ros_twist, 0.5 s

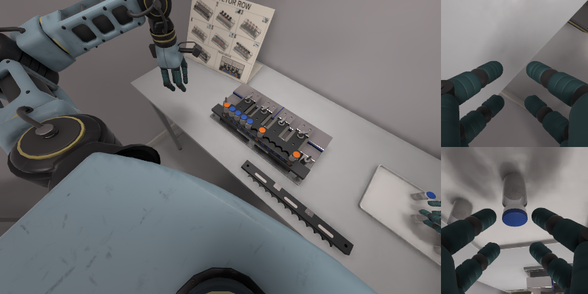R 448 -507 65, 21 42 -88, -89 45 0, 30, tips 18 -24 131, 19 23 131, -19 23 131, -19 -22 131. L 387 367 195, 0 0 -100, -89 -46 0, 20, tips 19 18 131, 19 -18 131, -19 -18 131, -19 18 131. Base. Camera 106 31 550, 38 23 -90, 52 -86 0

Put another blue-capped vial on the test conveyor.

right_twist: {linear: {x: 0.000, y: 0.000, z: 0.000}, angular: {x: 0.00, y: 0.00, z: 0.00}}
right_gripper: {position: 0.004}
right_thumb: {thumb_x: 0.000, thumb_y: 0.020, thumb_z: 0.002}
right_index: {index_x: 0.000, index_y: -0.018, index_z: 0.000}
right_middle: {middle_x: 0.000, middle_y: -0.017, middle_z: 0.000}
right_ring: {ring_x: 0.000, ring_y: 0.014, ring_z: 0.001}
left_twist: {linear: {x: 0.000, y: 0.000, z: 0.000}, angular: {x: 0.00, y: 0.00, z: 0.00}}
left_gripper: {position: 0.020}
left_thumb: {thumb_x: 0.000, thumb_y: 0.000, thumb_z: 0.000}
left_index: {index_x: 0.000, index_y: 0.000, index_z: 0.000}
left_middle: {middle_x: 0.000, middle_y: 0.000, middle_z: 0.000}
left_ring: {ring_x: 0.000, ring_y: 0.000, ring_z: 0.000}
cmd_vel: {linear: {x: 0.000, y: 0.000}, angular: {z: 0.000}}
